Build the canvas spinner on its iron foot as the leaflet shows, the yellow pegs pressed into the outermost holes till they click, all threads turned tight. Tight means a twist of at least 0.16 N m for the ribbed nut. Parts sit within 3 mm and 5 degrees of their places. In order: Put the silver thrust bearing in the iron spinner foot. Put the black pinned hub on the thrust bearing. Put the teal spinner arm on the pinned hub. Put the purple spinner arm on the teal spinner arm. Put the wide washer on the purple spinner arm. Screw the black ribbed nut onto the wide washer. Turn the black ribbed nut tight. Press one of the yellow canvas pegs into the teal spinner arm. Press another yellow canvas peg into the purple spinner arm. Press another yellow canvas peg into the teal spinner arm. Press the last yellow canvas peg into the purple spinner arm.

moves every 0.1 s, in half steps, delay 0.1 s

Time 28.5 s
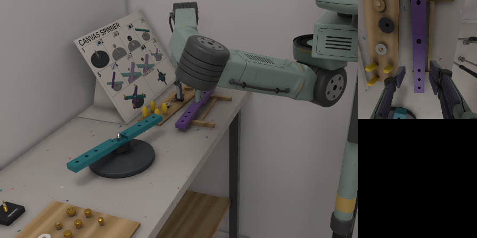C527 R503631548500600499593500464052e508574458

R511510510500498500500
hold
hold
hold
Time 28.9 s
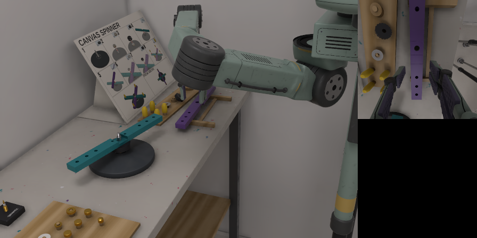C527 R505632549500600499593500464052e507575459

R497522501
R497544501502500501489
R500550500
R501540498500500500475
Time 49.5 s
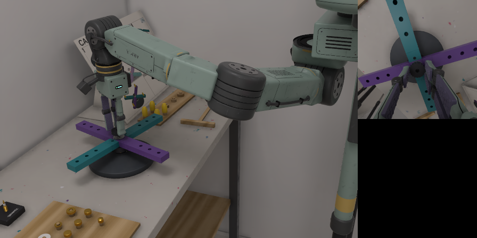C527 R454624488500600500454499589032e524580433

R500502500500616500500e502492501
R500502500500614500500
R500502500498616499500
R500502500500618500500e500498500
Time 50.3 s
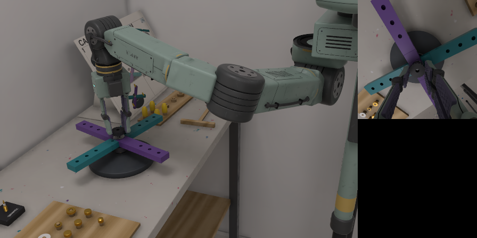C527 R454624488500600500596500529032e523582433

R500502500500616500500
R500502500500616500500
R500502500500616500500e503496499
R500502500500616500500
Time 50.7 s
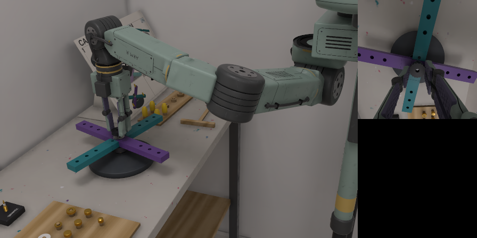C527 R454624488500600500584500446032e523582433

R500502500500618500500
R500502500500616500500e503498499
R500502500500618500500e504488500
R500502500500610500500
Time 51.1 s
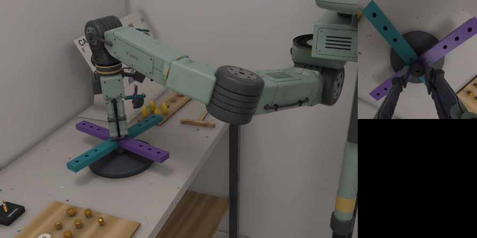C527 R454624488500600500513500401032e524582433

R500502500500566500500
R500502500500526500500
hold
hold
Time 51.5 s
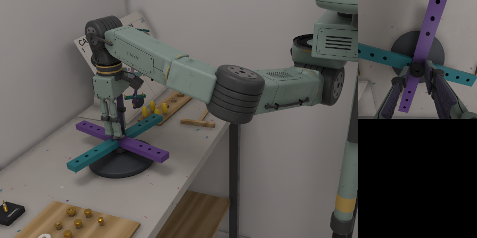C527 R454624488500600500461500408032e523582433

R500502500500498500510
hold
hold
hold
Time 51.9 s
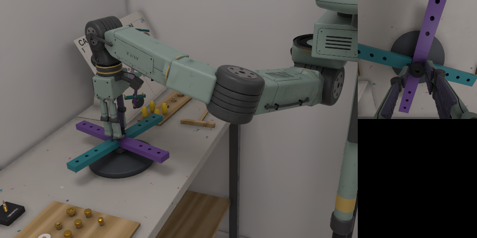C527 R454624488500600500461500408038e523582433

R500500500500492500500
R500506500500450500500
R500510500500406500500
R500506500500386500500
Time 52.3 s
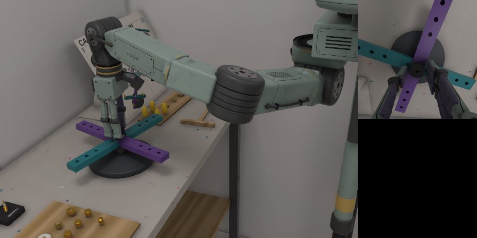C527 R454625488500600500476500403042e524582433

R500502500500382500500e510470503
R500500500500380500500
R500498500499380502500
R500500500499380502500
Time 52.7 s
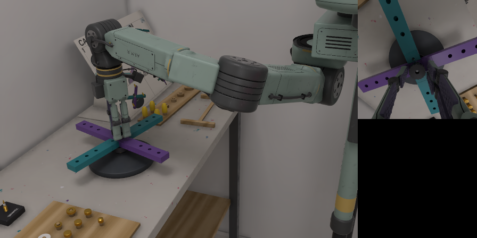C527 R454626488500600500560500420042e525576434

R500500500500380500500
R500500500502382501500e502496501
R500500500502382501500
R500500500500380500500e500500500
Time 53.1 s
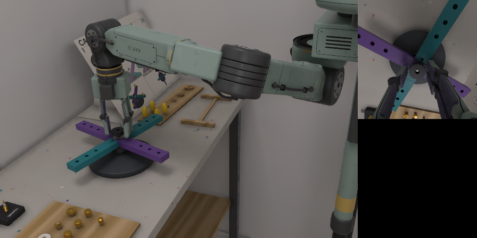C527 R454626488500600500600500508042e527572435

R500498500500380500500e498504499
R500500500500382500500
R500500500500382500500e501502498
R500500500500378500500
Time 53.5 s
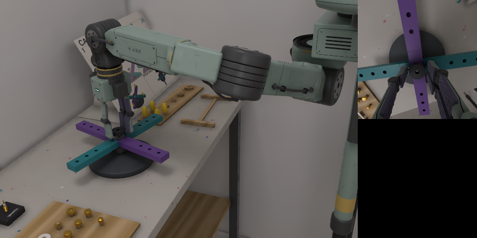C527 R454626488500600500566500575042e527571435

R500502500500382500500e498504499
R498498499499382502500e498506499
R500500500500382500500
R500500500500380500500e501502498
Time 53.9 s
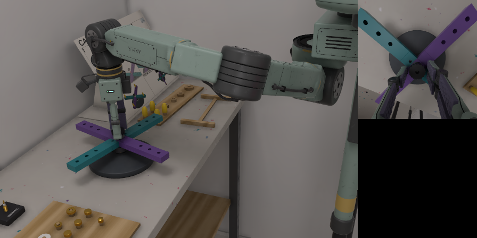C527 R454626488500600500481500598042e527572435

R500500500500382500500
R500502500500380500500e496506500
R500500500500388500487e498506499
R500500500500428500500
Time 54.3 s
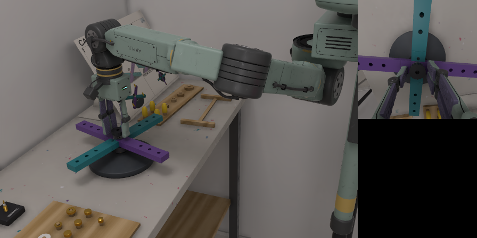C527 R454626488500600500407500537042e527572434

hold
hold
R500500500500500500500
hold
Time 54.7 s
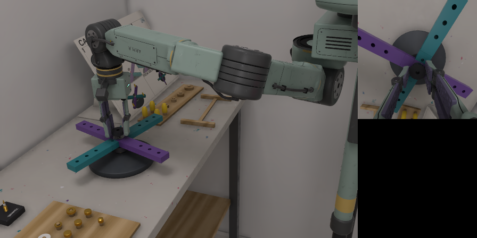C527 R454626488500600500401500517032e527572435

R500500500500508500490
R500500500500550500490
R499500502500596500490
R499500502500616500500
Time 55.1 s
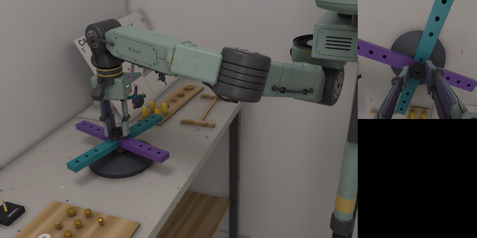C527 R454626488500600500414500550032e526574434

R499500502500620500500
R500500500500620500500
R500500500500622500500
R499500502501622498500
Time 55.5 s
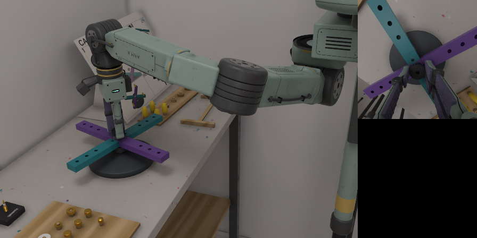C527 R454626488500600500475500597032e525578433

R501500503501618498500
R502500501500618500500e497502501
R502500501500618500500
R502500501500618500500
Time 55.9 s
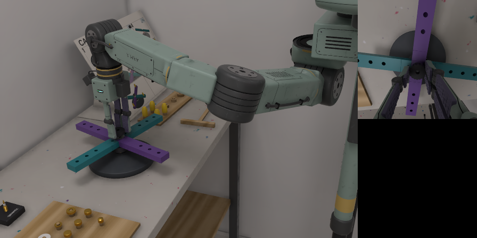C527 R454626488500600500561500579032e524582433

R502500501500618500500e499496502
R502500501500618500500e504484502
R502500501500620500500
R500500500500618500500
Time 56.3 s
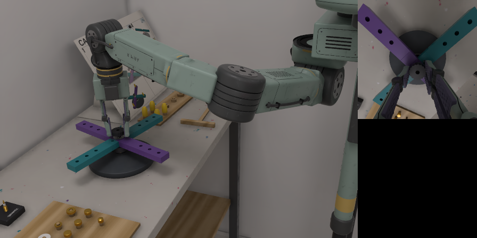C527 R454626488500600500600500492032e524582433

R500500500500622500500e502492501
R501500498500620500500
R501500498500620500500
R500500500498620499500e499498502
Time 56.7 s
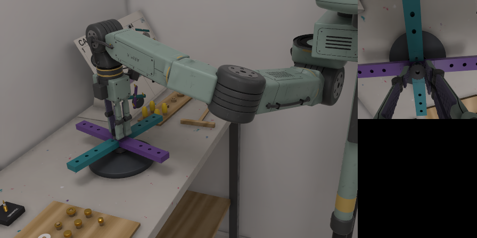C527 R454626488500600500565500424032e524582433

R500500500500622500500e501488503
R500500500500622500500
R500500500498614499500
R500500500500570500500
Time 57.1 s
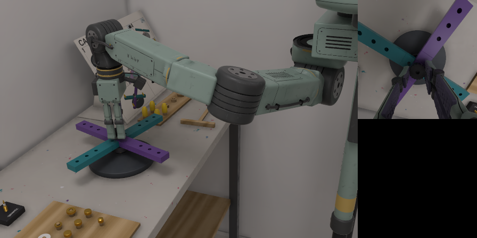C527 R454626488500600500471500404032e523584433

R500500500500524500500
hold
hold
R500500500500500500510
